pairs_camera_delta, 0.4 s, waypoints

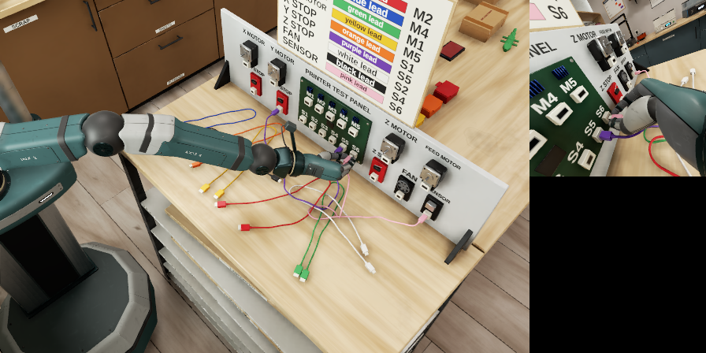R 212 -48 1220, 67 -29 68, 69 58 -43, 0, tips 12 38 124, 16 59 126, 7 46 63. Base. Camera 1009, -1 -62 -78

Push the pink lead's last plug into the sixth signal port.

position x=-3 y=+0 z=-1 rotation rx=-0.3 ry=-0.1 rz=+0.1 thumb thumb_x=+4 thumb_y=+4 thumb_z=-1 index index_x=+1 index_y=-7 index_z=-2 middle middle_x=-1 middle_y=-1 middle_z=+4 | base forward=+0 left=+0 turn_left=-0.1
